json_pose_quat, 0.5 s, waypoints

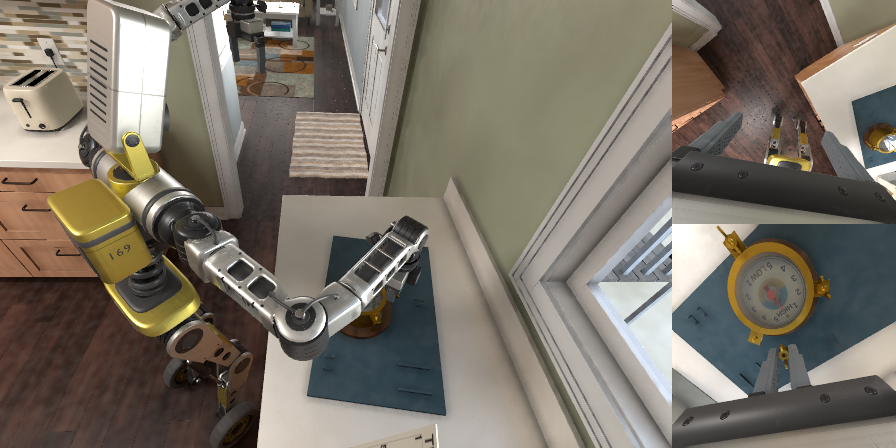R 342 -539 140, 0 0 -100, 98 21 0, 14. L 487 154 465, 0 0 -100, 0 -100 0, 110. Base. Camera -151 -737 846, 56 45 -69, 67 -74 6
{"right": {"position": [0.342, -0.539, 0.140], "rotation": [0.002, 0.630, 0.777, -0.001], "gripper": 0.014}, "left": {"position": [0.487, 0.154, 0.465], "rotation": [0.000, 1.000, 0.000, 0.000], "gripper": 0.110}, "base": [0.000, 0.000, 0.000]}

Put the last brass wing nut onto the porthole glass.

{"right": {"position": [0.295, -0.536, 0.144], "rotation": [0.000, 0.273, 0.962, 0.000], "gripper": 0.007}, "left": {"position": [0.486, 0.154, 0.465], "rotation": [0.001, 1.000, 0.000, 0.001]}, "base": [0.000, 0.000, 0.001]}
